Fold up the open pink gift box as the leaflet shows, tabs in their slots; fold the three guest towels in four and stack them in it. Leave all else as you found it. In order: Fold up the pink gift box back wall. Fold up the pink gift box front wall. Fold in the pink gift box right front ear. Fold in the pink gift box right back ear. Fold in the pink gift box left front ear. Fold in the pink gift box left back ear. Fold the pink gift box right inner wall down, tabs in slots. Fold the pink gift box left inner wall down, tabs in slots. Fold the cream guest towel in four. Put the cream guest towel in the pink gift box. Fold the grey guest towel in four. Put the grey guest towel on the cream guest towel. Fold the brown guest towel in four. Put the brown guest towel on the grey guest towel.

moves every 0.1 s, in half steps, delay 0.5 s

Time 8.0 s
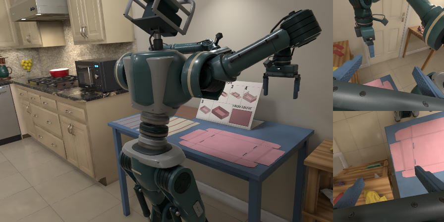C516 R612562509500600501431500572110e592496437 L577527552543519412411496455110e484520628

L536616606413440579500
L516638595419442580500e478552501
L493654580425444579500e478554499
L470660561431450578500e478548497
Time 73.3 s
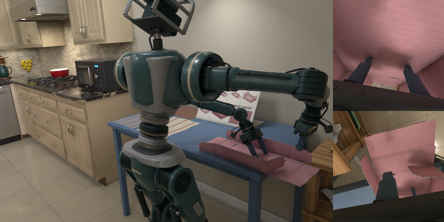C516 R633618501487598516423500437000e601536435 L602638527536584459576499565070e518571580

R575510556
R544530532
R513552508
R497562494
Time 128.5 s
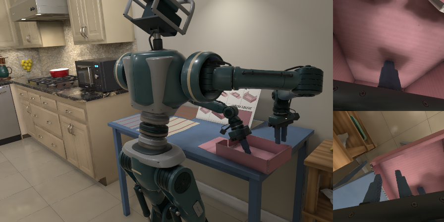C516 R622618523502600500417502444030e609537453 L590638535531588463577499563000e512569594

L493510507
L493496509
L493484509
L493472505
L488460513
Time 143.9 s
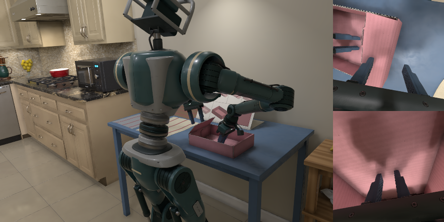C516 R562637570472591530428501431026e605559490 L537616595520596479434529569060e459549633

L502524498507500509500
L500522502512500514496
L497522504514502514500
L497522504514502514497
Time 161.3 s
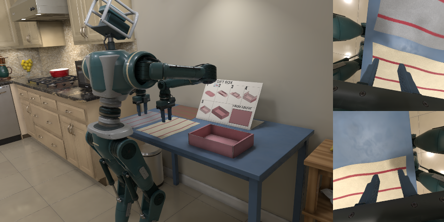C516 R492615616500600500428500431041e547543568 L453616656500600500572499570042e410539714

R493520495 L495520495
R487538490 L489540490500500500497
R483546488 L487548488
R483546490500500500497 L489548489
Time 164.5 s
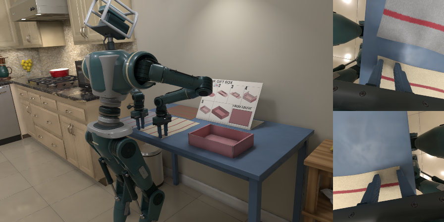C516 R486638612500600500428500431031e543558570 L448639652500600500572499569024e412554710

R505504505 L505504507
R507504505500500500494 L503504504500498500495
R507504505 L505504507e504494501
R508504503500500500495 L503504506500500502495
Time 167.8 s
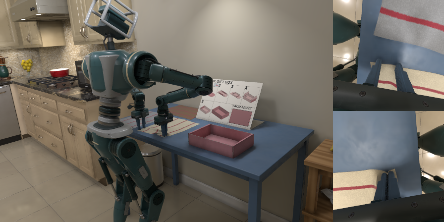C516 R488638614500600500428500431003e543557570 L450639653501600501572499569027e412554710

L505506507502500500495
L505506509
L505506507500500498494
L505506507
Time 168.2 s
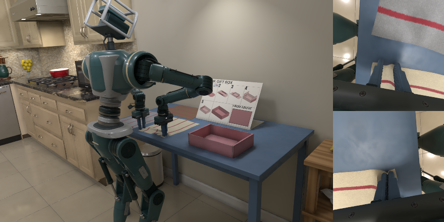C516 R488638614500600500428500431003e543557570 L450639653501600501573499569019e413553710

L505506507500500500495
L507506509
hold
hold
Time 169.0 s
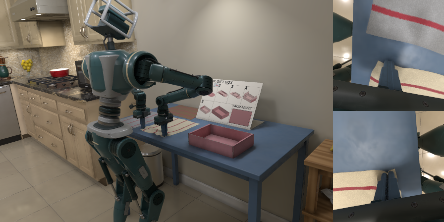C516 R488638614500600500428500431003e543557570 L452639655502600501573498569000e412553711

L500482500500498502514
L503482496
L505488493500500500526
L505492491
L503494492500500500522
L503494492
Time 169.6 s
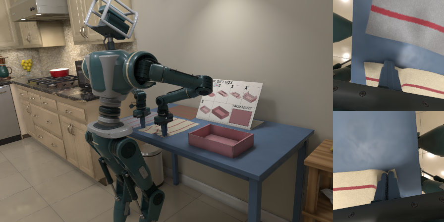C516 R488638614500600500428500431003e543557570 L452637655501600500572499569007e412552711

L503494492
L503496494
hold
hold
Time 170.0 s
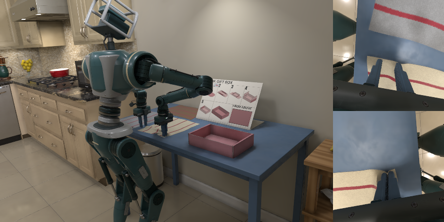C516 R488638614500600500428500431003e543557570 L453635654501600500572499569037e414551711

hold
L497508494
L492514487500500500497
L488518484
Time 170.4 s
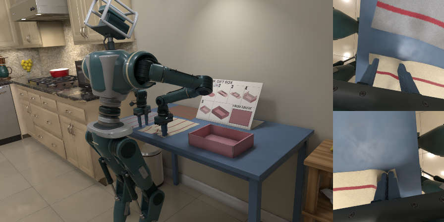C516 R488638614500600500428500431003e543557570 L453634652501600500572499569042e415551710

L490518485
L493514489
L499510496
L500510500
L500510500e506498499
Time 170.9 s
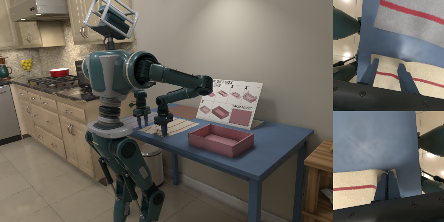C516 R488638614500600500428500431003e543557570 L452636650501600500572499569039e415554709

Re501496504 Le506498499
L500508500500500500497
L502508502
L504508503500500500492
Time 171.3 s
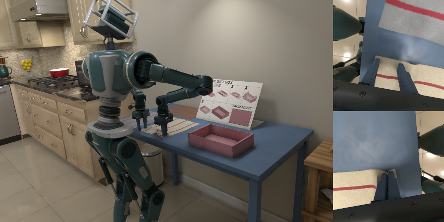C516 R488638614500600500428500431003e543557570 L451639649501600501572499569039e416556708

L505508505
L503508506500500500496
L505508507
L503508506502500500496
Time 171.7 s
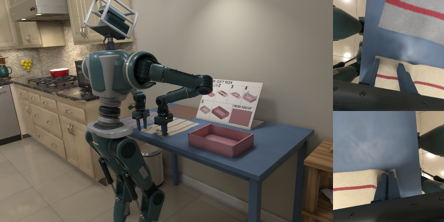C516 R488638614500600500428500431003e543557571 L451639649501600500572499569037e417555709

L505508507
L503508506
L503508506500500500500
hold
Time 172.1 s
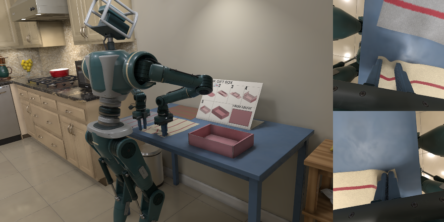C516 R488638614500600500428500431003e543557571 L452639649501600500572499569028e417555709

hold
hold
L503508506500498500495
L505508507500498500490
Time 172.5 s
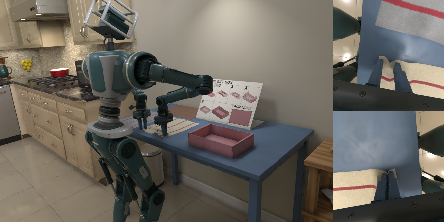C516 R488638614500600500428500431003e543557571 L452639650501600500573499569025e417554709

L503508506
L501508506502500500497
L503508506
L503508506500500500496
L505508509
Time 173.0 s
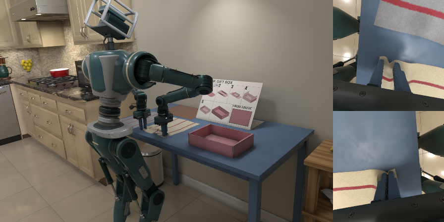C516 R488638614500600500428500431003e543557571 L453639650501600500572499569015e417554709

L503508506500500500497
L505508507
L503508506
L503508506
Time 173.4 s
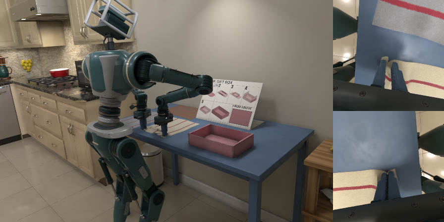C516 R488638614500600500428500431003e543557571 L453639651501600500572499569009e417554709

L503508506
L503508506
hold
hold
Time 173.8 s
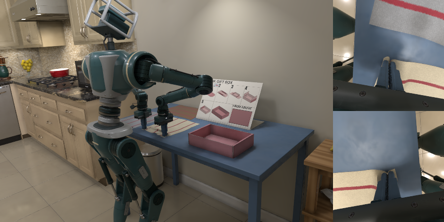C516 R488638614500600500428500431003e543557571 L454639652501600500573499569003e417554709

hold
R504496501 L503498506
R508488501 L505490509
R510482503 L503482508500500502495
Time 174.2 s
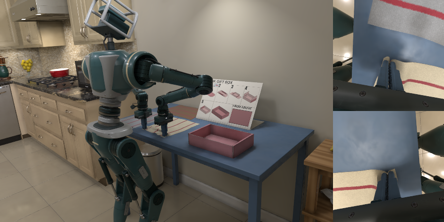C516 R488638614500600500428500431003e543557571 L455639652501600500573499569003e417554709

R510478503 L503476508
R517470510500500502500 L510468513498500502500
R524462517497500504500 L520460519497500504500
R527456522 L523456523497500504500
R529456522496500503500 L523456525497500504500
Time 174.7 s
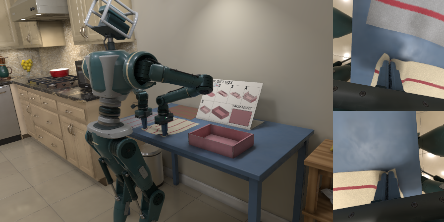C516 R489636614500600500428500431003e544555570 L455637653501600500572499569002e416552710

R533456527496500503500 L526458530495500505500
R538456531496500503500 L534458535495500505500
R544458534495500505500 L537458537495500505500
R544460534493500505500 L537458537497500506500e506470501
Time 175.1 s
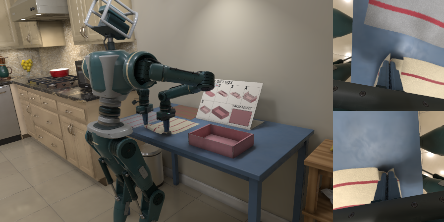C516 R493630617498600499428498431003e546549569 L458630656499600499572502569002e415546711

R544468536493500505500 L539466538497500506500e510472499
R543476538496500503500 L539476540495500505500
R545482540496500503500 L541482542495500505500
R545484540494500503500 L543484542497500506500
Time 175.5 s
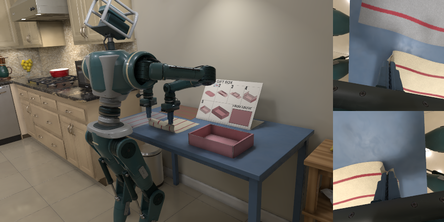C516 R501619624495600496428493431003e547543568 L465619664495600495572507569002e414540713

R545498540494500503500e494496531 L541498540497500506500
R545514540496500503500e491506535 L541514540497500506500
R545522540495500505500e489514535 L541522540495500505500
R545524538495500505500e490512533 L541524540497500506500
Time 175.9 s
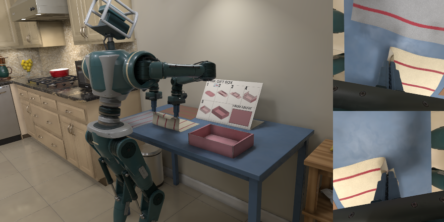C516 R510612632491599492428488431003e547539571 L474613672492599491572512568002e417536712

R538528531496500501500 L534528533497500504500
R531532526496500501500 L529532526497500504500
R527534524496500501500 L525534525497500504500
R527536524496500501500 L523536525499500504500
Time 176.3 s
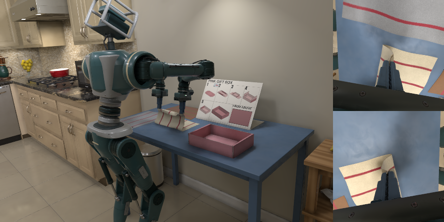C516 R520613641487598488429482432003e545540578 L483614681488598487571518568002e422538710

R529536524498500502500 L523536523499500504500
R525534522498500502500 L523534521499500504500
R517522512 L514522514500500502500
hold
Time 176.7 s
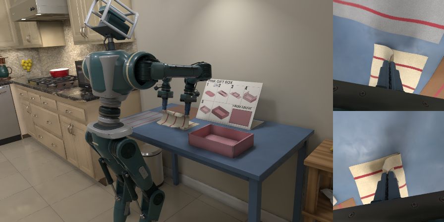C516 R527619648484598485430478432003e542544584 L490620687485598484571522567002e428543706

hold
hold
hold
R509514505500500498500 L505514509502500498500
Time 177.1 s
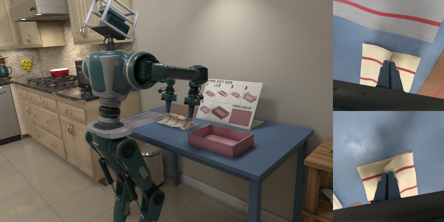C516 R531625652482597484430475433003e539548590 L494626691482597483570525567002e433547702

R515526510501500496500 L512526516e514508488
R516532514503500496500 L516532518502500498500
R519532513503500496500 L514530518504500497500
R515526508503500494500 L508526513504500497500
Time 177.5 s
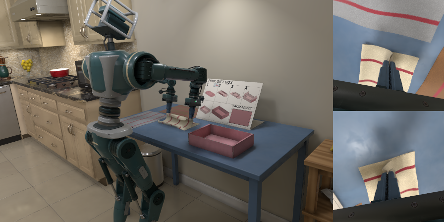C516 R531626652482597484430476433003e539548590 L494626691483597483570524567002e433547702

R507520507503500494500 L505520509504500497500
R505518505503500496500 L505518507504500497500
R508516503503498496505 L505516507504502497510
R508510503503498496500 L503512504504502499506
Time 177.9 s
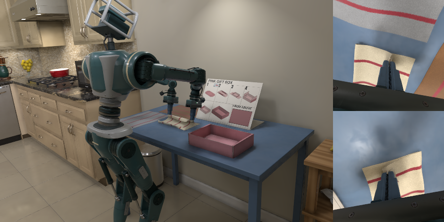C516 R534631655484598485429478433003e537551593 L497631694484597484570522567002e436550700

R504506503503500496506 L504506503502500498505
R501504504 L504502503502500498500
R503502504502500498504 L503500504502500498509
R507502507502500498500 L507500507502500498500
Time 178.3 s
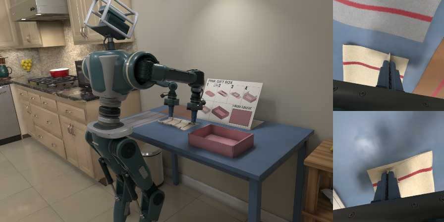C516 R536635656486598487429481432003e536553594 L498635696487598487571518568003e436552699

R509500509502500498503 L511502510502500498504
R511500511502500498500 L513502510502500498500
R513500512503500496503 L513500510503500496503
R511502511 L513500510
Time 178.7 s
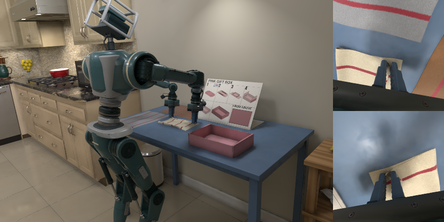C516 R537636657488599489429484432015e535553594 L499636697488599489571516568015e437552699

R511502511502500498500 L513500512502500498500
R513502512502500498500 L513500512502500498500
R513500512502500498500 L513500512
R513500512502500498500 L513500512502500498500
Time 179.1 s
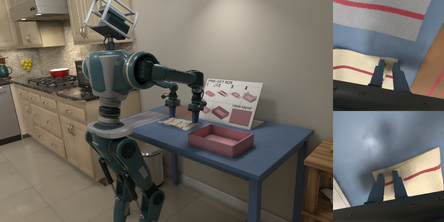C516 R539636659490599490428486432022e534554595 L501637699490599490572514568022e438553697

R513500512502500498503 L513500512502500498503
R513500512 L513500512503500496500
R512500514502500498500 L513502510
R513500512 L513502512
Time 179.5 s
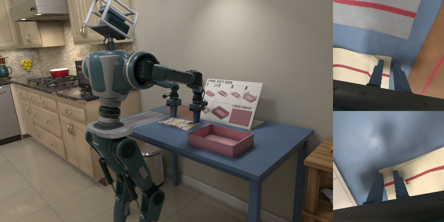C516 R542636661491599492428488431022e533554598 L503637701491599492572512569022e440553695

R513498512503500496500 L513500512502500498500
R511492511 L511492510
R511486510 L509486509502500498500
R509482507502500498500 L509482509
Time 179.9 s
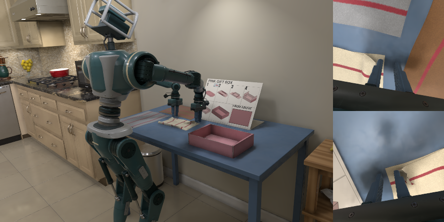C516 R544636664492599493428489431025e531555600 L506637704493600493572510569025e442554693

R507480507502500498503 L509480507502500498503
R504474503e509476493 L504472503
R498464498500500498503 L498464500502500498505
R497460496 L494460497e482466526
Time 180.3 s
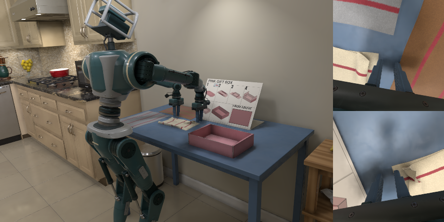C516 R547635667494600494428492431025e529554602 L509635706494600494572508569025e444554691

R496462497502500498500 L497462496500500498500
R498476498 L498476498
hold
L500500500500500500500
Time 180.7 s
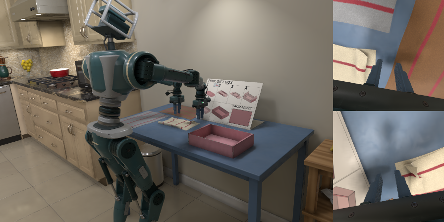C516 R548630667495600495428493431030e532550601 L510630707495600496572507569030e443550694

hold
R494502497500500500494 L497502496500500500494
R472502482502500498500 L481504477502500498500
R450504467505500495489 L461504457504500497491
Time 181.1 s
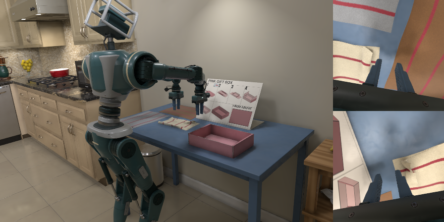C516 R547624667496600497428495431030e535547598 L509624707496600496572506569030e441546697

R437504459505500495500 L451504445505500495500
R433504457505500495494e524486457 L451506443503500496494e456484530
R433506459505500495500e519486464 L451508445503500496500e469484522
R437508461504500497500e514490470 L455508448503500496500
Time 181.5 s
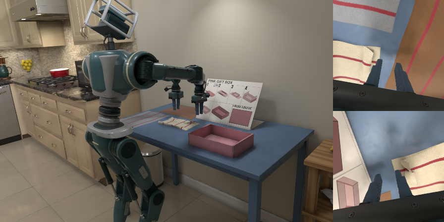C516 R545624665497600497428496431024e536546596 L508625704497600497572505569024e439546699

R457522472504500499500 L467522461502500498500
R480538487502500498500 L483538480
R489548492 L490546487500500500500
R489546494500500498500 L490544487
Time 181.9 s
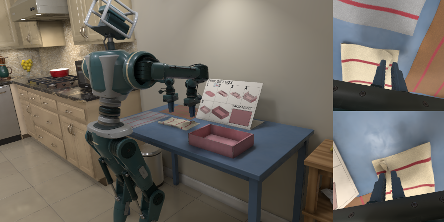C516 R531625656502600501428502431013e542544586 L498626692500600500572499569013e430542706

R492532497 L493532491
R498520500 L498520498
R502514500 L500514500
R500514500 L500512500
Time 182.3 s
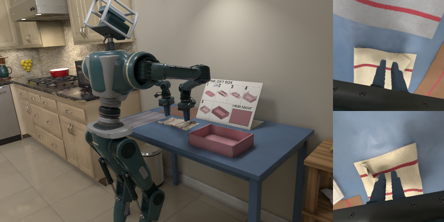C516 R525632652503600503428504431013e542547584 L493633686502600502572498569013e428545706

L500508500
hold
hold
R500504500 L500504500502500498500
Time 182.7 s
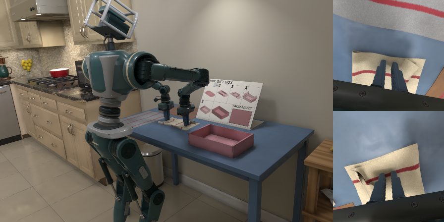C516 R524638652504600503428505431013e541550585 L492638685502600501572498569013e428548705

R500506500500500500508 L500506500502500498508
R502506502 L504506503
R505506505500500502516 L505506505500500500512
R505506505 L505506505
R505506505500500500508 L505506505500500500508
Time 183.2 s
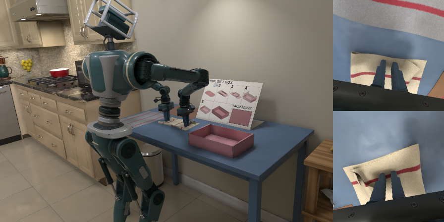C516 R524638652504600503428505431013e541550585 L492638685502600502572497569013e428549705

R507506507 L507506507
R507506505500500500508 L505506507500500500509
R509506507 L507506507500500500500
R507506505500500500509 L505506507500500500508
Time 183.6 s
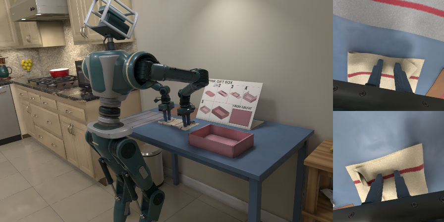C516 R525638653503600503428505431029e540551586 L493638686503600503572496569029e428549705

R509506507 L507506507
R507506505500500500508 L507506507500500500508
R509506507 L507506509
R507506505500498498509 L505506507500500500508
